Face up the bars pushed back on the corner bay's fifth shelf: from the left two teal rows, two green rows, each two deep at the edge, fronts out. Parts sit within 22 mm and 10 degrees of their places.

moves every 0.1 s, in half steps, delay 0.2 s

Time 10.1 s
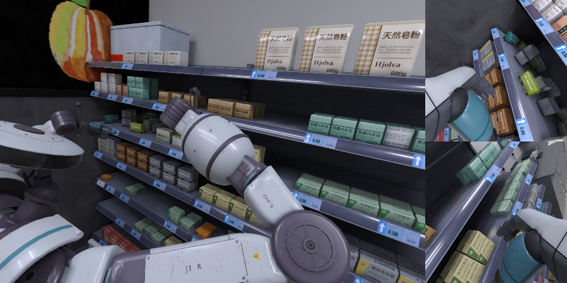C515 R516552447513545588593524474119t521486652i530630654m506630655e548566329 L365580536576531558565467432119t521514652i530370654m506370654e261632469

hold
R500496500e501504507 L500496500e506504503
R499484499e505510520 L499484499e517506509
R499470499e508506528 L499470499e528502512
R499456499e506496530 L500456500e534492515
R501446499e503486530 L500446500e536484518
R500444500501500499500e501480527 L500444497e534478518
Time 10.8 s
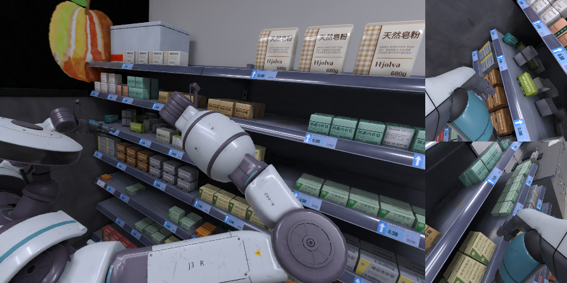C515 R515547447513545588593524474119t521486652i530630654m506630655e549567332 L365575536576531557565467432119t521514652i530370654m506370654e264633471

R500446500e500476520 L501446499e529476513
R500450500e498472516 L500450500501500499500e527474511
R500460500e498474510 L501460501e521480505
R499460501e498472513 L500460500e522478506
R500456500e498472513 L500458500e524476508
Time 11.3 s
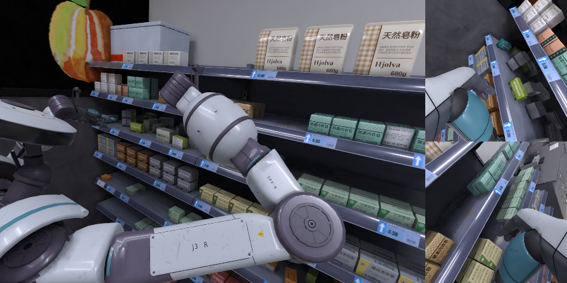C515 R515534447513545588594523474119t521486652i530630654m506630655e550562338 L365562535576531557565468431119t521514652i530370654m506370654e272627474

R500460500e498472510 L500460500e522478506
R500462500e498472507 L501462501e525478506
R500462500e498472507 L500462500e528478506
R501462501e498474510 L500462500e531482506
R501466501e498476510 L501466501e535486505
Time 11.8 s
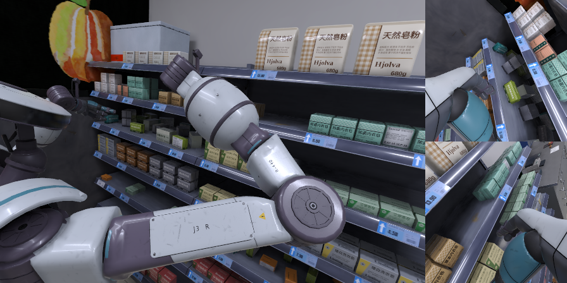C515 R515523447513545588594523474119t521486652i530630654m506630655e549555340 L365551536576531557565467431119t521514652i530370654m506370654e278622476

R500474503e498478507 L503474503499500501500e540494501
R501488504499500501500 Le541506502
L501500501
L501506501e517510503
R500496500
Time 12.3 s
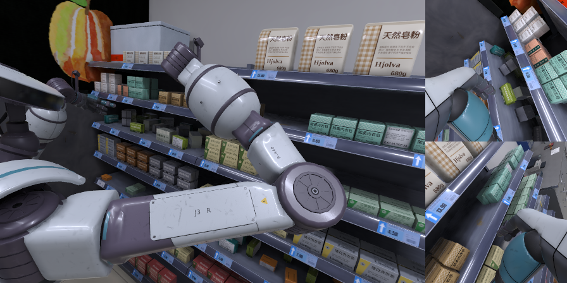C515 R516517447513546588593524474119t521486652i530630654m506630655e549549342 L365545536576531557565467431119t521514652i530370654m506370654e287619477

hold
hold
E509506
E529520
E549533
E555537
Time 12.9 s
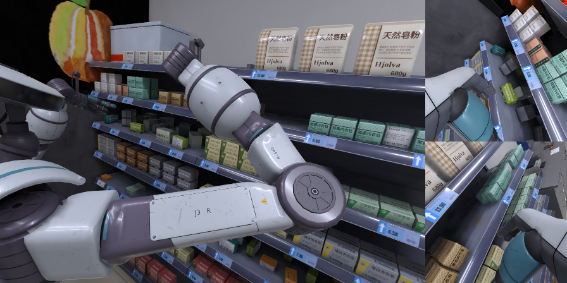C515 R516517447513546588593524474119t521486652i530630654m506630655e549549342 L366545536576531557565467432119t521514652i530370654m506370654e289621477

E541527
hold
hold
hold
hold
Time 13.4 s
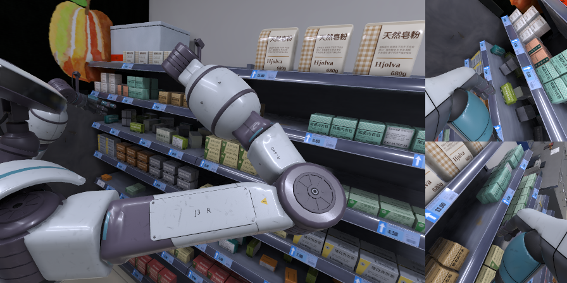C515 R516517447513545588593524474119t521486652i530630654m506630655e549549342 L366545536576531557565467432119t521514652i530370654m506370654e289621477

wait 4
R500502500
R501502502501500502500
R504504502
R504506502500498504500
R505508504501498506500
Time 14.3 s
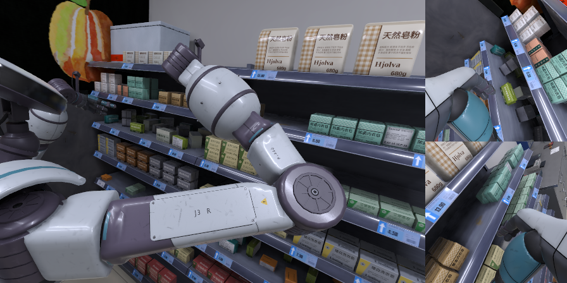C515 R516518448513545588593525474119t521486652i530630654m506630655e549549342 L366545536576531557565467432119t521514652i530370654m506370654e289621477

R505508504501498506500e502516503
R506510506501498506500
R507510508501496509500
R508512509501496509500
R509512507503496510500
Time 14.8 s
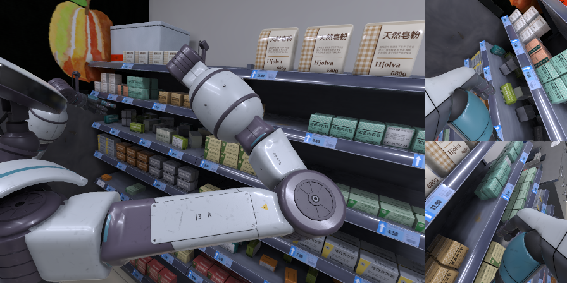C515 R517520449509545589592529476119t521486652i530630654m506630655e549552342 L366545536576531557565467432119t521514652i530370654m506370654e289621477

R509514507503496510500e502520496
R511516507503496512500e502526496
R511516510503496512500e502524499
R512516509504496514500e502522492
R512518509504496514500e503524489
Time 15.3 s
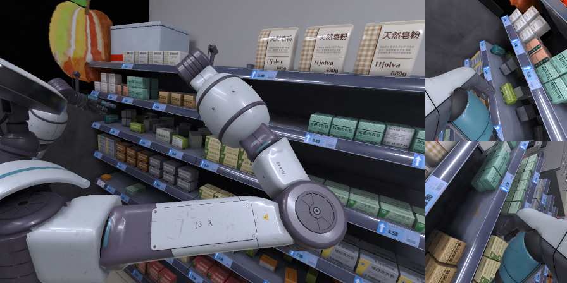C515 R519523451501544590590539480119t521486652i530630654m506630655e550557340 L366545536576531557565467432119t521514652i530370654m506370654e289621477

R514518508505496516500e503528489
R514518508505496516500e504528486
R516520507503496517500e504530486
R516522507504496519500e502530487
R518522508505496520500e501530486
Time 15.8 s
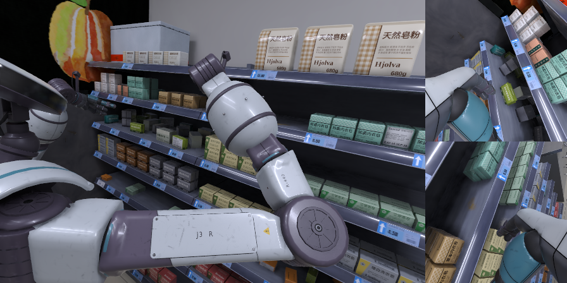C515 R522528453493540591585551484119t521486652i530630654m506630655e551564338 L366545536576531557565467432119t521514652i530370654m506370654e289621477

R520520507507498519500e501532483
R522520506507498519500e500530481
R521522504508498521500e500536481
R523520503509496523500
R524522505507498524500
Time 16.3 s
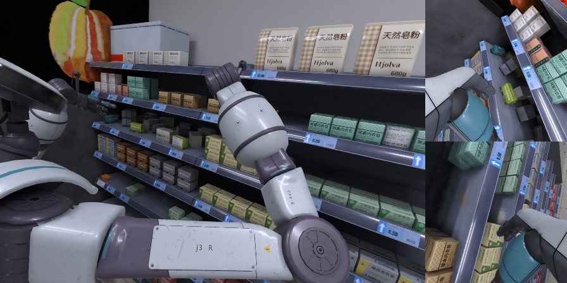C515 R526533455484534593575565489119t521486652i530630654m506630655e551571334 L366545536576531557565467432119t521514652i530370654m506370654e289621477

R526518501507498524500e498532478
R528518500510500524500e497534476
R530518499510500524500e497534472
R531518498510500524500e496532470
R533516497511500526500e495532468
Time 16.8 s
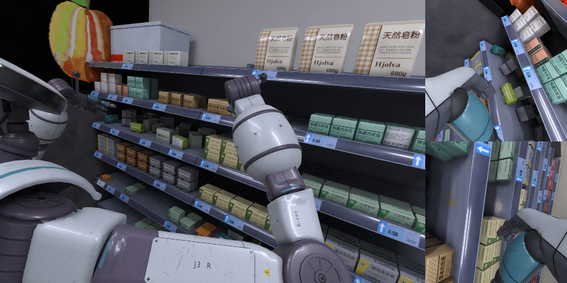C515 R532538456477522595559580496119t521486652i530630654m506630655e551580328 L365545536576531557565467432119t521514652i530370654m506370654e289621477

R536516495511502526500e495530468
R537514492513504525500e494530466
R541514490513504525500e493528465
R541512487514504527500e492526463
R543510486514504527500
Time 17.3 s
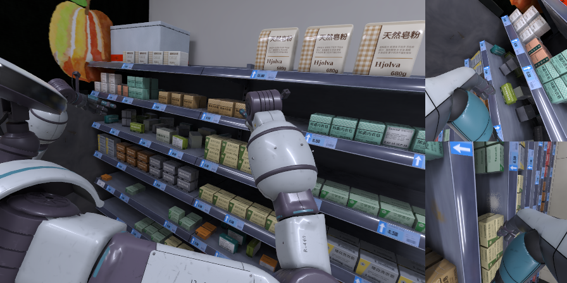C515 R541541455475507597540592504119t521486652i530630654m506630655e550588320 L366545536576531557565467432119t521514652i530370654m506370654e289621477

R546508484514506527500
R550506482514508527500
R551506479514508527500
R552506478515508526500
R555502475515508526500
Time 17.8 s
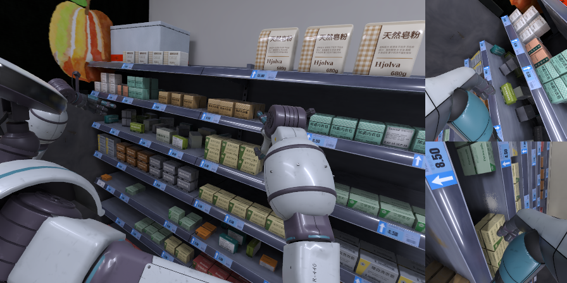C515 R553542451480490598517598513119t521486652i530630654m506630655e548593310 L366545536576531557565467431119t521514652i530370654m506370654e289621477

R558500473516510528500
R560498472516512528500
R556498469516512528500
R540496469516506530500e488508460
R512496472515500538500e487504459
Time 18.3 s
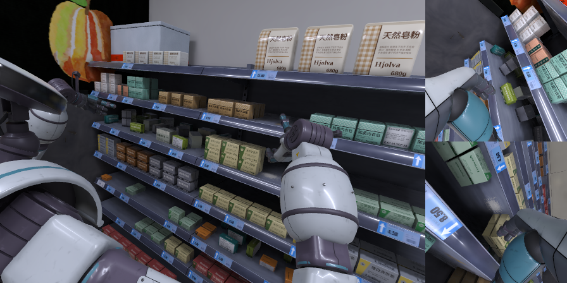C515 R568542445493473596496596526119t521486652i530630654m506630655e545597300 L366545536576531557565467431119t521514652i530370654m506370654e289621477

R486494476516494546500e488502463
R472492477514492552500e487502461
R471490478513490553500e488504468
R472486477513488553500e488504468
R477484477513488553500e488504472
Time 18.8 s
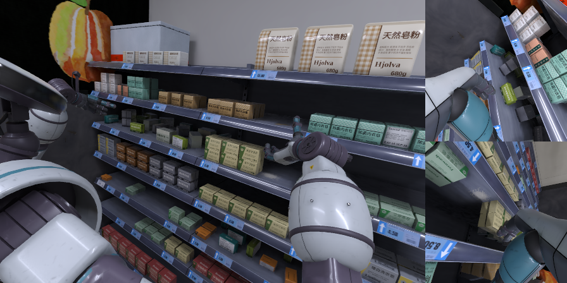C515 R568539438505461592460583538119t521486652i530630654m506630654e542598290 L366545536576531557565467431119t521514652i530370654m506370654e289621477

R481484476512488556500e488502472
R483480475512490556500e488500472
R486480476509490555500e489498474
R489480477509490555500e489496474
R492478479507490556500e489494474
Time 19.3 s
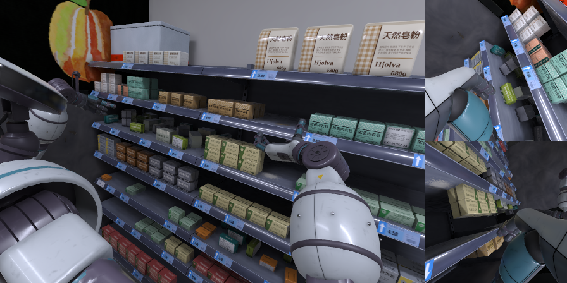C515 R563535432518457589423550540119t521486652i530630654m506630654e539597282 L366545536576531557565467431119t521514652i530370654m506370654e289621477

R495482480507490556500e490494476
R498480480507490556500e490492476
R500484481506490557500e490490476
R503482482503490556500e492492482
R504488486503490556500e492492482
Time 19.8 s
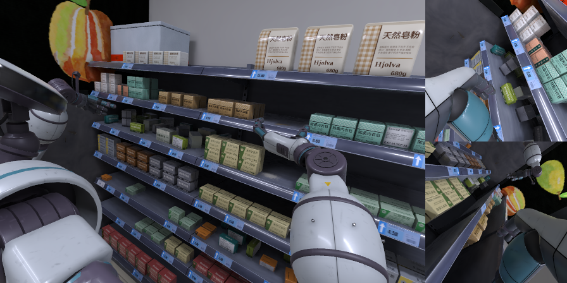C515 R562530427531465588406503535119t521486652i530630654m506630654e536595275 L366545536576531557565467432119t521514652i530370654m506370654e289621477

R505488488503490556500e493490483
R507492491503490556500e492486479
R508492490500490556500e493482481
R509496495500490556500e495486487
R509496495500490556500e495486487
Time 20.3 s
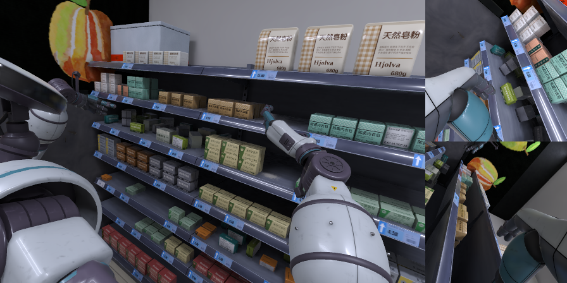C515 R564527424537482591414456526119t521486652i530630654m506630654e534592270 L366545536576531557565467432119t521514652i530370654m506370654e289621477

R508502498498490555500e496488489
R507504500497490553500e497486490
R506504503497492553500e498482492
R506508506497492553500e498482492
R506514506497490553500e497484490
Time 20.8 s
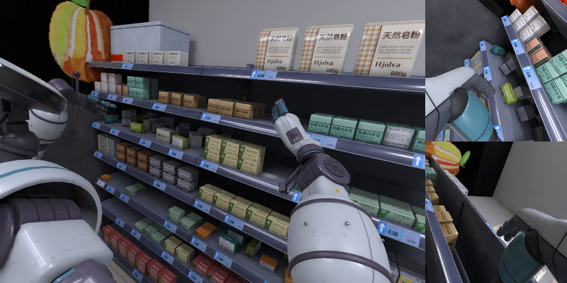C515 R566527423533502594443420521119t521486652i530630654m506630655e533587266 L366545536576531557565467432119t521514652i530370654m506370654e289621477

R504512507496490551500e498484492
R502516508495490551500e499484494
R499518510494492550500e499484494
R499520510494492550500
R497518511493490548500
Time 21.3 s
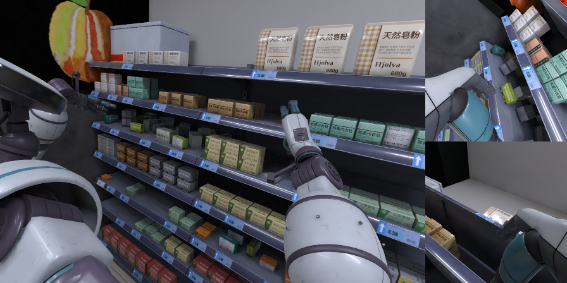C515 R566532425519519596484404522119t521486652i530630654m506630654e532582264 L366545536576531557565467432119t521514652i530370654m506370654e289621477

R497522511493490548500
R494524513492492546500e501482497
R494524513491492545500
R494528510491492545500
R512536493490498543500
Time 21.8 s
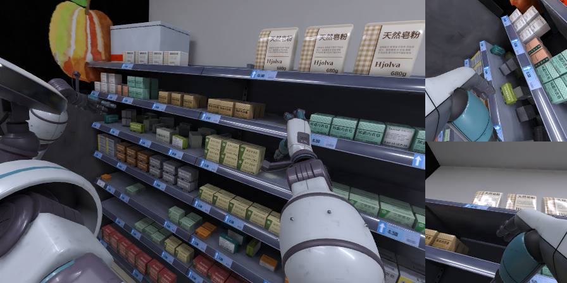C515 R564538428501530596523407529119t521486652i530630654m506630654e532579264 L366545536576531557565467432119t521514652i530370654m506370654e289621477

R540548462488508535500
R565554436487518526500
R572554421487522517500
R566550419489520513500
R558552422488520512500e459522454
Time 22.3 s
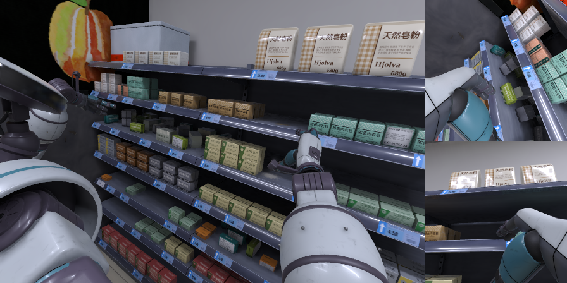C515 R572549421496537593552422534119t521486652i530630654m506630655e529580259 L366545536576531557565467432119t521514652i530370654m506370654e289621477

R553550425488518512500e460518456
R549548425488518512500e461520461
R544546425488516512500
R538542427490514511500
R532544428490514511500
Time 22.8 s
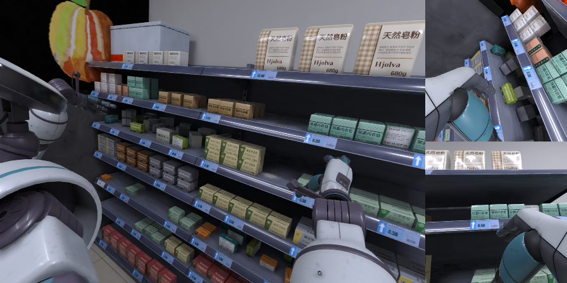C515 R587562401506546588565431531119t521486652i530630654m506630655e519587247 L365545536576531557565467432119t521514652i530370654m506370654e289621477

R528538433490514511500
R524534435490512511500e467508471
R522534438492510510500e467506471
R518532440492510507500e470504476
R515528447492510507500
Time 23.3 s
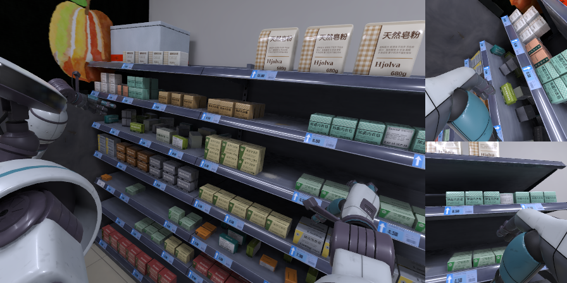C515 R595573383511554583575440529119t521486652i530630654m506630655e509591239 L366545536576531557565467432119t521514652i530370654m506370654e289621477

R513526451492508507500
R510524454492508507500
R508520458494506506500
R506518464496506505500
R507516468496506505500
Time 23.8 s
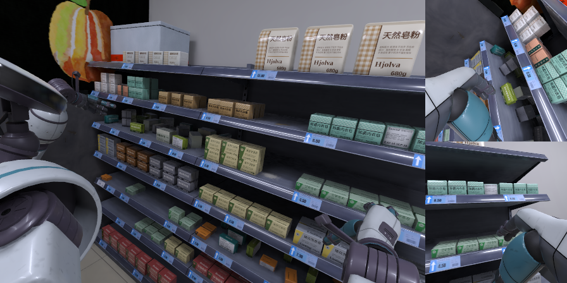C515 R599580370514560579580447526119t521486652i530630654m506630655e502592234 L366545536576531557565467432119t521514652i530370654m506370654e289621477

R504514472496504505500
R503510477498504504500
R501508483
R502506487498502501500
R502504492
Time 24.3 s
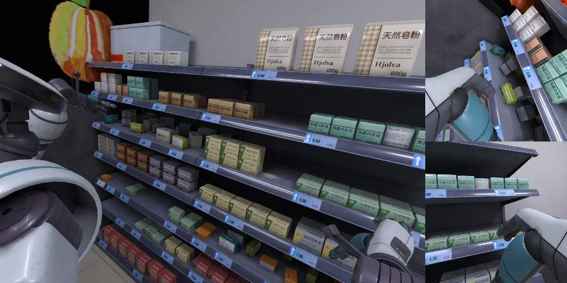C515 R600583363515562577583450524119t521486652i530630654m506630654e498594231 L366545536576531557565467432119t521514652i530370654m506370654e289621477

R500502496498500501500
hold
R500500500
hold
Lt500499500i500501500m500501500
L498504501503500501500t500496501i500504501m500504500e486502492
L497510499506502503500t500493501i500507501m500508500e468504482
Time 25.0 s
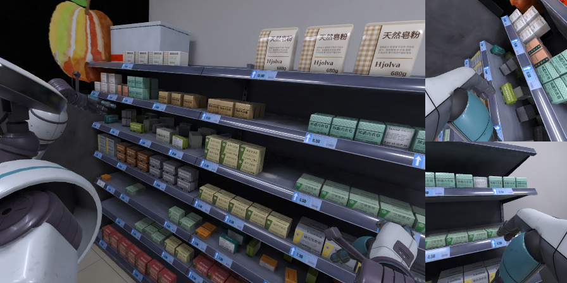C515 R600584361515563576584451524119t521486652i530630654m506630654e497594230 L366545536576531557565467432119t521514652i530370654m506370654e289621477

L495520496513504506500t500491501i500509501m500510500e459518466
L496526493518506508500t500490500i500510500m500510500e463536457
L498534492524508509500t500490500i500510500m500510500e466552446
L498538492527508510500t500490500i500510500m500511500e468560438
L497540490528510512500t500489500i500510500m500511500
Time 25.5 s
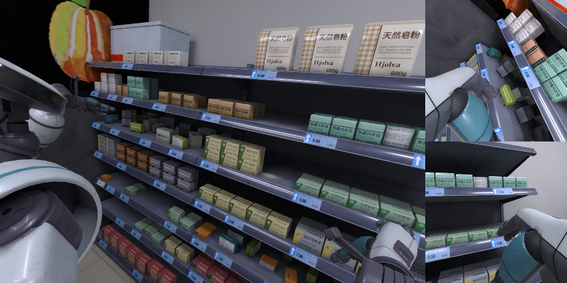C515 R600584361515563576584451524119t521486652i530630654m506630654e497594230 L365548535576529558565476428101t522503653i530382655m506381654e282624471

L493540488528512512500t500489500i500510500m500511500
L490544487527514514500t500495500i500501500m500501500
L489544486527516514500t500501500i500499500m500501500
L490544483526518517500t499500500i500502500m500503500
L488546479526522517500t500497500i500501500m500501500e465548402
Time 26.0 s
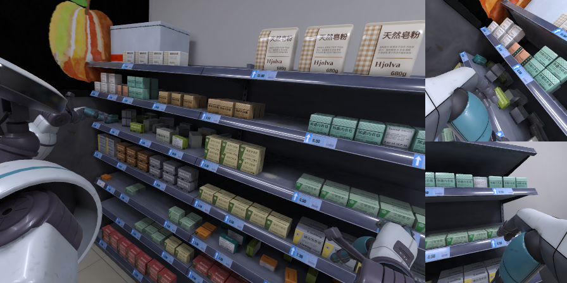C515 R600584361515563576584451524119t521486652i530630654m506630654e497594230 L364558533579525556558501419071t522488653i530396655m506396654e275639454

L485546474526524520500t500486499i500507499m500504499e457534400
L481546472524524521500t500499500i500501500m500501500e451520401
L482544469520524523500t500502500i500501500
L483544468516526523500t500505500
L483542468514526524500t500501500
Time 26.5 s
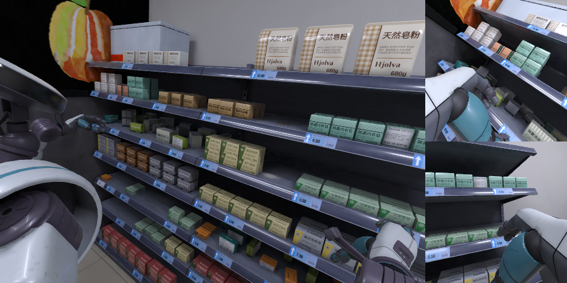C515 R600584361515563576584451524119t521486652i530630654m506630654e497594230 L361570527584528547540528413061t522481653i530400654m506399654e265649430

L482542466511528526500
L483544464509528527500
L481546460507528528500
L478550455505530527500
L476552451503530528500
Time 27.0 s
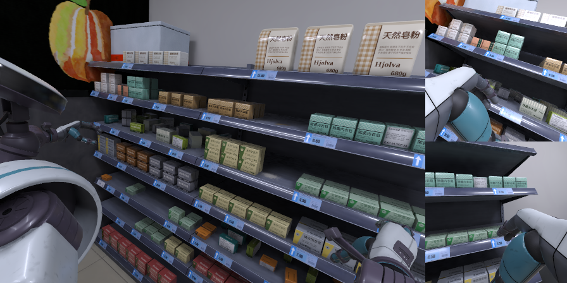C515 R600584361515563576584451524119t521486652i530630654m506630654e497594230 L357582517585543531510545411067t521485653i530399655m506398654e248640411

L474550452501530525500
L474548452499530522500
L475542457497528518500
L478538462497526515500
L482532469496524514500
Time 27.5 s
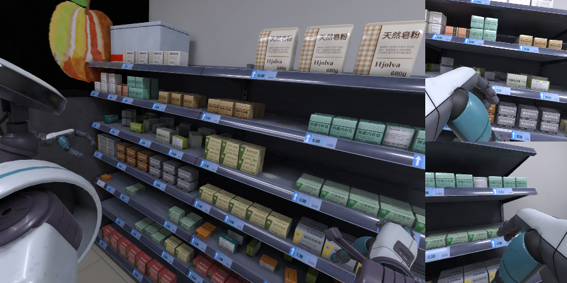C515 R600584361515563576584451524119t521486652i530630654m506630655e497594230 L351595504579561513478547414067t521485653i530399655m506398654e237629398

L485526474497522511500
L488520479496516509500
L491516484497512506500
L494508490498508504500
hold
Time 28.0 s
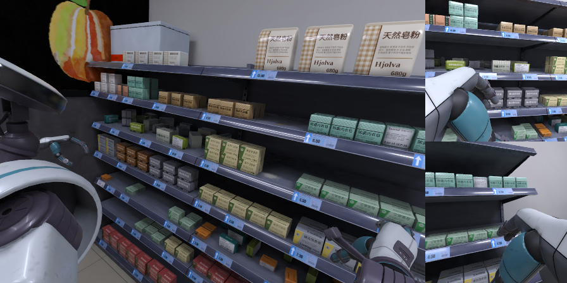C515 R600584361515563576584451524119t521486652i530630654m506630655e497594230 L346603496573569498458542420067t521485653i530399655m506398654e237630394

hold
hold
B501501500
B505504499
B512510497
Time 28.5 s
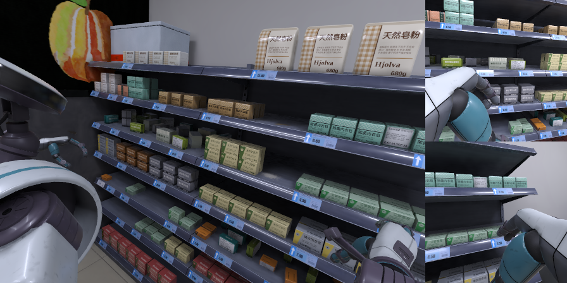C515 R600584361515563576584451524119t521486652i530630654m506630654e497594230 L345604495571570494454541421067t521485653i530399655m506398654e237630394

B521517495
L500506507 B529524493
B536529492
B541533491
B544535490
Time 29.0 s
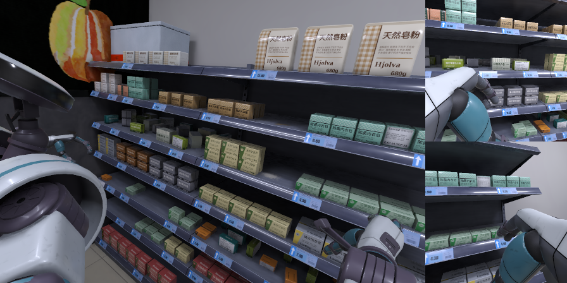C515 R599584369516563576584451523119t521486652i530630654m506630654e494594238 L346604506571570494453541422067t521485653i530399655m506398654e236630405

B545536489
B545536489
B543535490
L500500500 B540533491
B535529492
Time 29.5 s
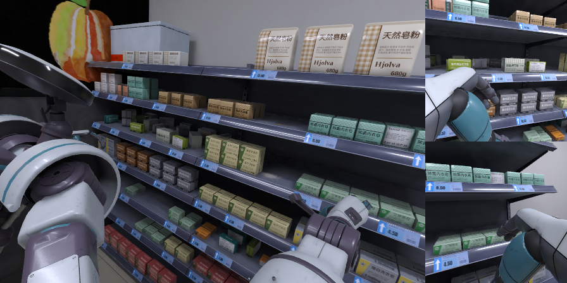C515 R596584390519563575585451520119t521486652i530630654m506630654e486594262 L348604536571570491450540423067t521485653i530399655m506398654e235630438

B529524493
B521517495
B513511497
hold
hold
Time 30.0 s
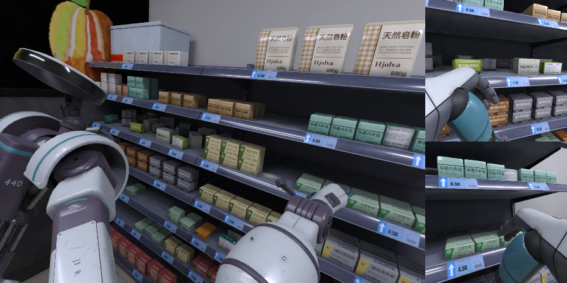C515 R594584405520563575585451518119t521486652i530630654m506630654e481594281 L350605557571570489448540425067t521485653i530399655m506398654e235630463

hold
hold
hold
hold
hold
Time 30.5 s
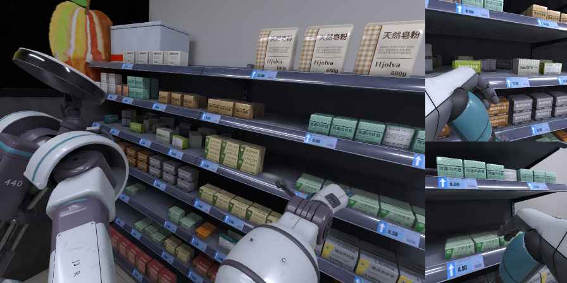C515 R594584404520563575585451518119t521486652i530630654m506630654e481594282 L350604557571570489448541425067t521485653i530399655m506398654e235630465

hold
L502498499t500501500
L508496501500500497500t500504500i500496500m500497500
L519492506499500496500t500508500i500493500m500493500
L530486511500502493500t500510500i500491500m500491500
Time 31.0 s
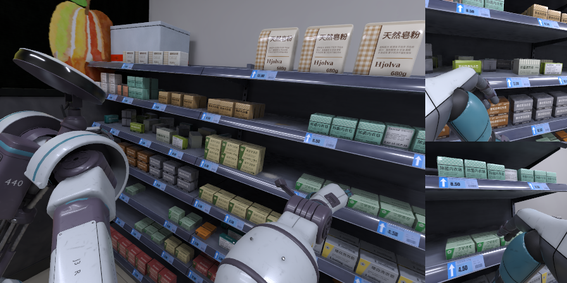C515 R594584405520563575585451518119t521486652i530630654m506630654e481594282 L350604557571570489448541425067t521485653i530398655m506398654e235630465

L538482512500502490500t500507500m500493500
L549478517500502486500
L558472520499502484500
L569466525499504481500
L578460528499504481500
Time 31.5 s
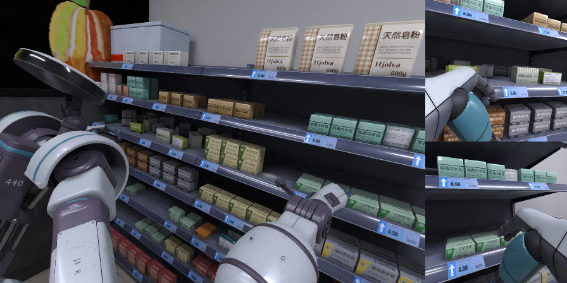C515 R594584405520563575585451518119t521486652i530630654m506630655e481594282 L360600560576563487451545425087t521495653i530389655m506389654e236629472

L585456531500504478500
L589452530500504478500e516460586
L586452528498506480500
L579454525497506482500
L570460524497504485500
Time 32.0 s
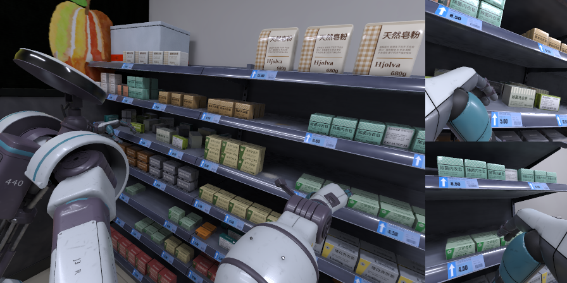C515 R594584405520563575585451518119t521486652i530630654m506630655e481594282 L381588567585550483455551427087t521496653i530389655m506388654e240623492

L564464521498504487500
L557466516498504490500
L552468515498504490500
L548472513497504492500
L544476513498504494500
